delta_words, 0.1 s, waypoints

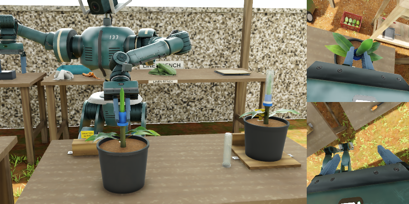R -631 178 1361, 0 100 0, -99 0 16, 110. L -95 267 921, 10 75 -65, -99 0 -15, 22. Base. Camera 493, 0 23 97, 100 0 0

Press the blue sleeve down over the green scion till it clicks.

R near 2 tipaway 0 L left 1 down 14 tipaway 2 close 5 B500500500
